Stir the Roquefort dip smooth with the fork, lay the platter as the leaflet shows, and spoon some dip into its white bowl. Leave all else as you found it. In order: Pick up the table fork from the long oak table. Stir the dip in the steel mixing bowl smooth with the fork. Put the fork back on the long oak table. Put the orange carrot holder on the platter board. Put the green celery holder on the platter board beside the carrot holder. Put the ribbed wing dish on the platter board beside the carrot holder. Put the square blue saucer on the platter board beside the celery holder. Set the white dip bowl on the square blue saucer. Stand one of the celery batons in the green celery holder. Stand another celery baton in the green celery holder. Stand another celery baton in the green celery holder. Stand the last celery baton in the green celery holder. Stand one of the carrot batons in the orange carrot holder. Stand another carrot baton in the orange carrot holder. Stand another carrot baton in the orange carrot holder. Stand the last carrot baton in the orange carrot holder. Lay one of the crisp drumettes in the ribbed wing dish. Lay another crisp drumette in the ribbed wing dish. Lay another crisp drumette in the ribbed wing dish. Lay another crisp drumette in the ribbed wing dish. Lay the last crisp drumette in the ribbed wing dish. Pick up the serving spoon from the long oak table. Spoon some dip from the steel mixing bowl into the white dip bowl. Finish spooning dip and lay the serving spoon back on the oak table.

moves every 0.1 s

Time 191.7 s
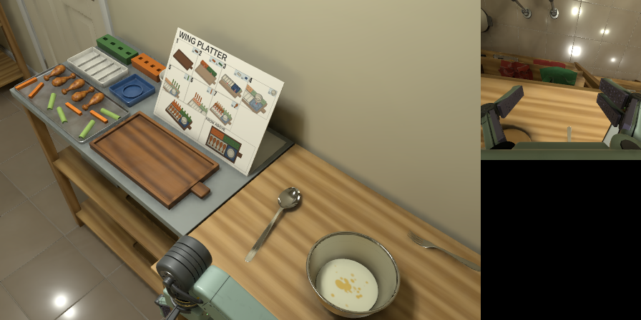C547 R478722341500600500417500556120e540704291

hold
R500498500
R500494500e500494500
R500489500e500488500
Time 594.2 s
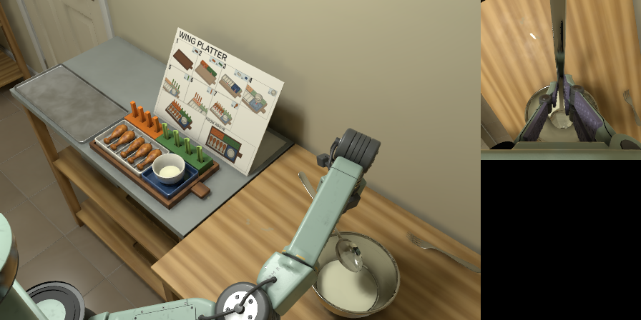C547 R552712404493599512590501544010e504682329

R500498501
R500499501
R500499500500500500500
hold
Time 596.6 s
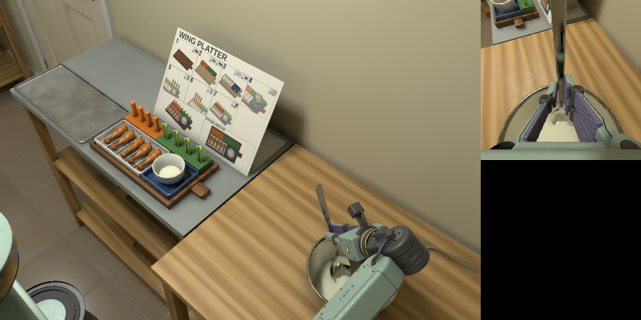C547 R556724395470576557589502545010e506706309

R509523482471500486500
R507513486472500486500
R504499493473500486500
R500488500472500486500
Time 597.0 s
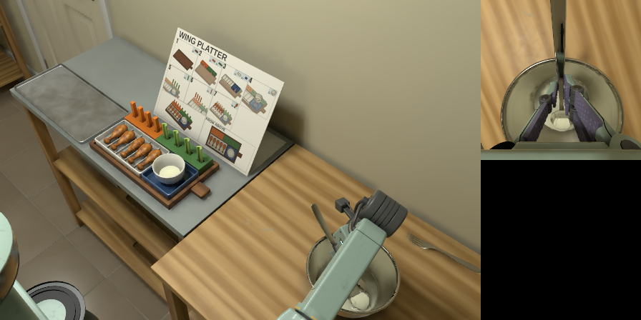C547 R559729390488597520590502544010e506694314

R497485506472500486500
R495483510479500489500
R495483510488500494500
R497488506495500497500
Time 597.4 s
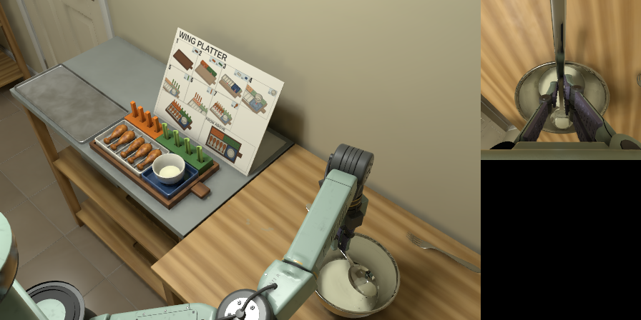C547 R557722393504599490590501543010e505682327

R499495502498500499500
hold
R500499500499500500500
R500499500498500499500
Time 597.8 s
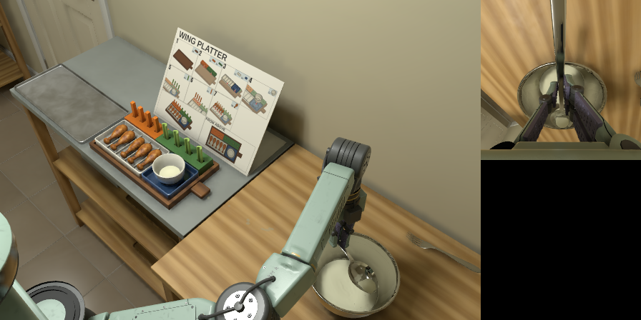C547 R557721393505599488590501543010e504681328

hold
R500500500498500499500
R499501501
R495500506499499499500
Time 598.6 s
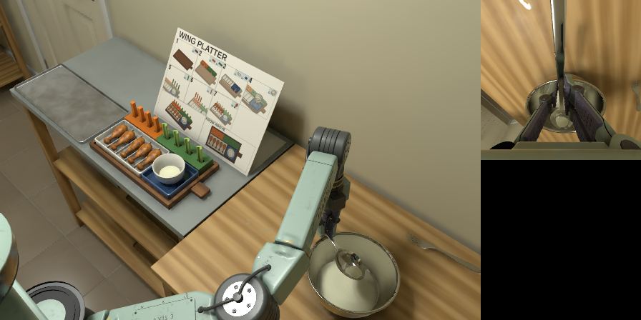C547 R549721402507599485589500545010e504680333

R464499538
R464499539500498501500
R463498540501497501500
R463498539500497500500
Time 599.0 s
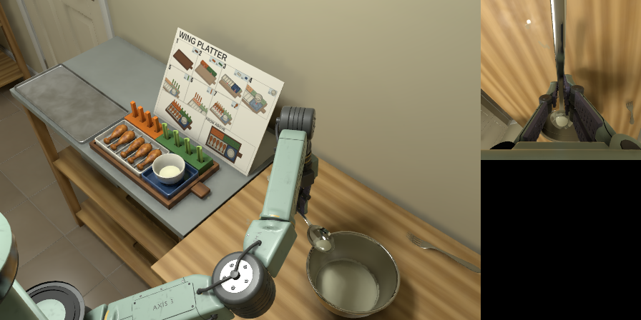C547 R533721418507599485588501548010e502680343

R462499539500497500500
R462499538500497500500
R462499536500498500500
R460499535500498500500
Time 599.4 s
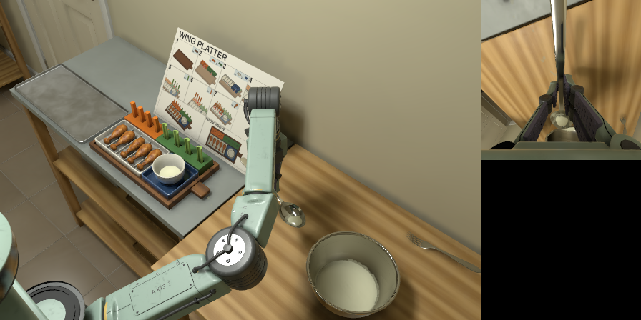C547 R517720435508599485586501552010e499679356

R460499534501497500500
R458499534501497500500
R458499532500497500500
R457499531
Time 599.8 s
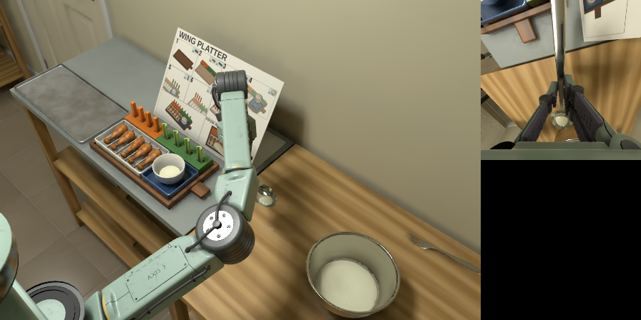C547 R499720449509599486583501555010e493678369

R456499530500498500500
R456499528500497500500
R455499527501497500500
R454499526501497500500
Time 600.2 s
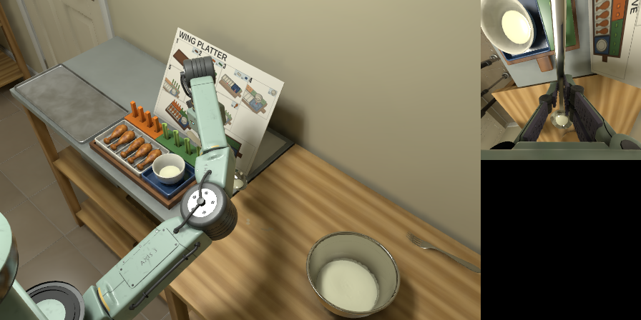C547 R479720461509599486581501558010e485678382

R453498525500498500500
R452499524500498500500
R453499523500497500500
R452499523500497500500
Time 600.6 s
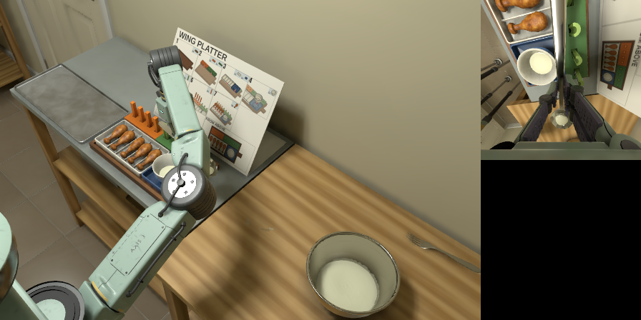C547 R459719471510599486579501561010e473678393

R452499524500498500500
R452499524501498500500
R453499523501497500500
R459501520
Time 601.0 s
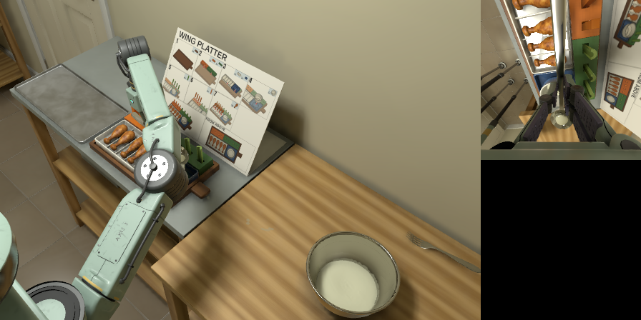C547 R438719481510599487577501564010e457679405

R466505516500498500500
R479509510
R490511505
R498509501
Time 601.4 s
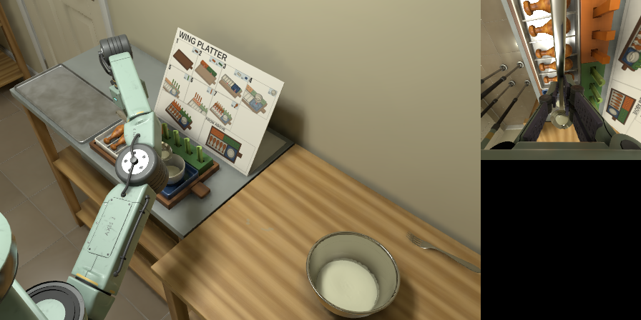C547 R428722486510599487576501565010e448681409

R500506500
hold
hold
hold
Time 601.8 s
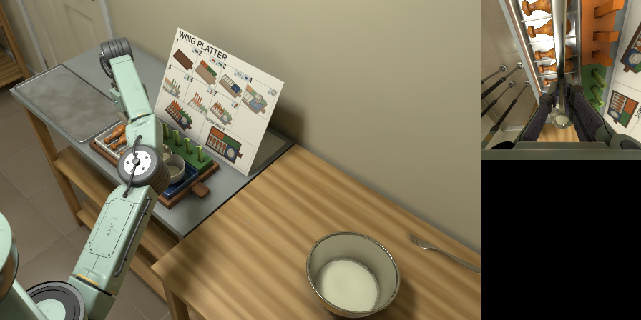C547 R428724486510599487576501565010e449682409

hold
hold
hold
hold
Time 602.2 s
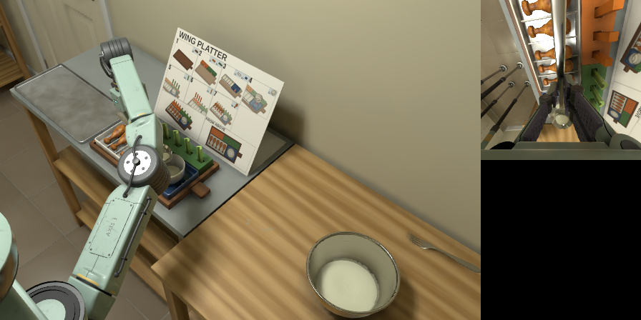C547 R428724486510599487576501565010e449682409

hold
hold
hold
hold
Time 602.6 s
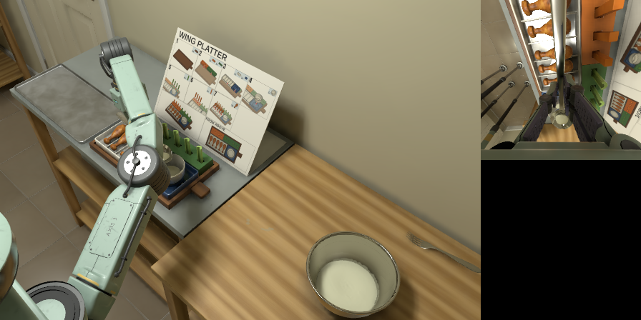C547 R428724486510599487576501565010e449682409

hold
R500498500502500501500
R500496500505500504500
R501493499509500508500
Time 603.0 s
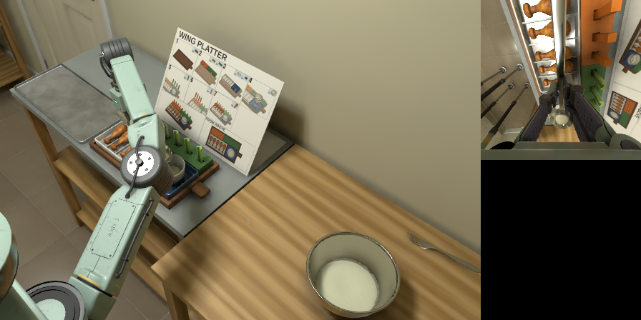C547 R428723486508599490576500565010e452681408

R502491498512500511500
R503487498517500516500
R504483496522500520500e560513462
R510480489525500523500
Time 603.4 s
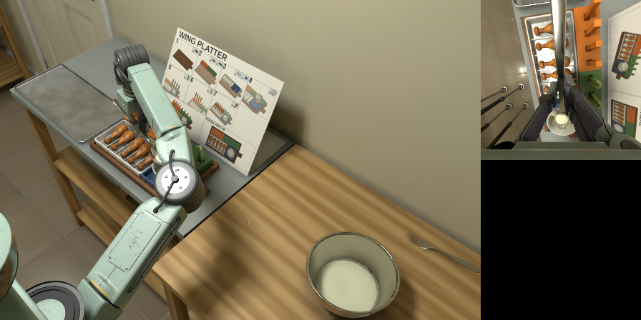C547 R429718485486598515576501566010e473683396

R517477482526500525500
R520477478525500524500
R518479480522500522500
R514482483519500518500
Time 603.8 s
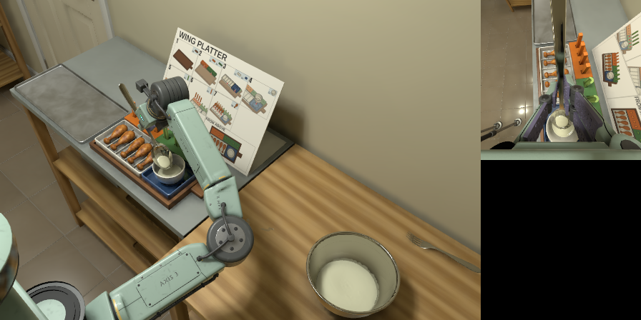C547 R436709477456576547575503566010e497699372

R513485486517500515500
R511488489513499512500
R509491491510499509500
R505494494507500506500
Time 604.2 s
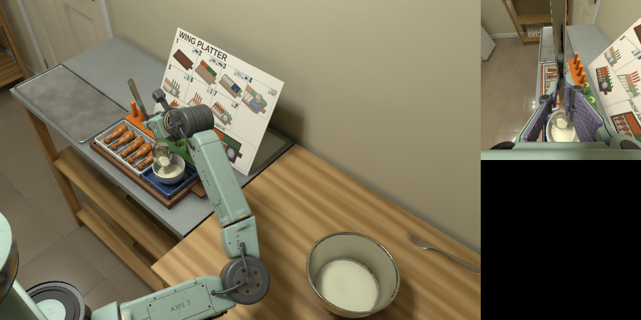C547 R441704472443556560574503567010e503713360

R503496497504500504500
R501498499
R500500500501500500500
hold
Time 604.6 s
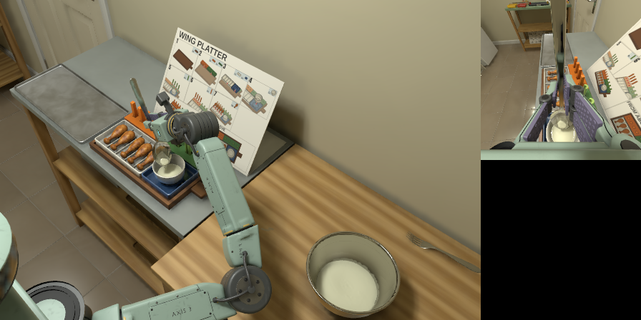C547 R442703471442552563574503567010e503716358

hold
R499501501498500499500
R497503504495500497500
R494507507491500493500
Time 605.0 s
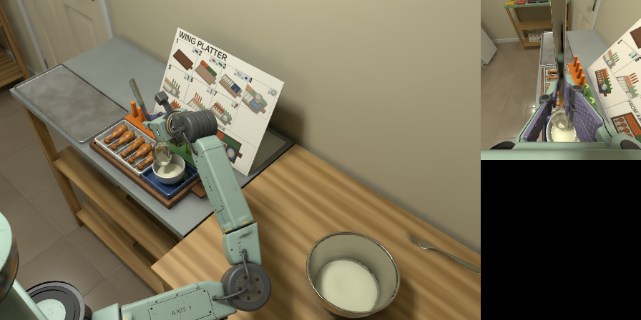C547 R441703471443555561574503567010e503714360

R490511510488500489500
R487514514483500485500
R485517518479500481500
R482519520475500478500
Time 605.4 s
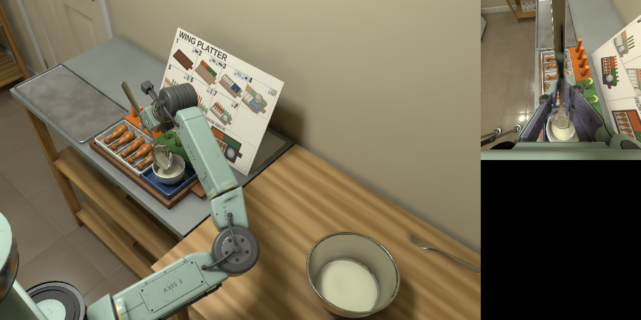C547 R436709477456578545575504567010e496697374

R481520521474501476500
R483518519476500476500
R486517516478500478500
R492517509481500481500
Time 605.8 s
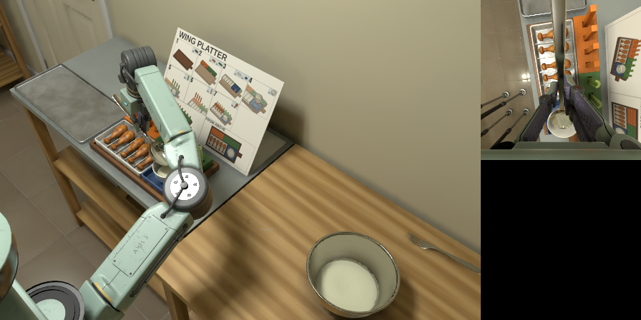C547 R429717485486598512575503566010e471682397

R497516503484500484500
R500514500487500487500
R500511500489500490500
R500508500493500493500
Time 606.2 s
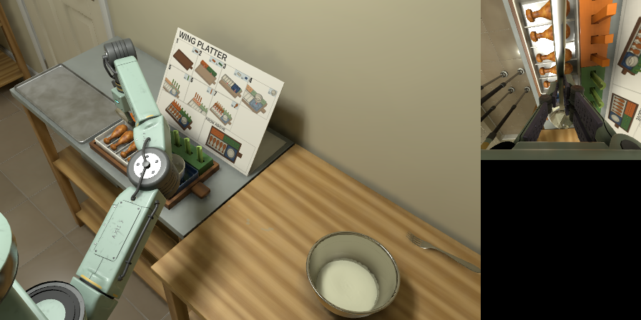C547 R428723486506599491576501565010e453681407

R500505500495500495500
R500502499497500497500
R500501500
R500501500
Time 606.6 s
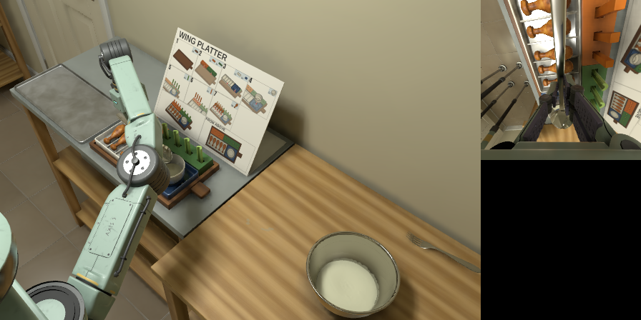C547 R428725486511599487576500565010e449682409

hold
hold
hold
R502492499500499500500
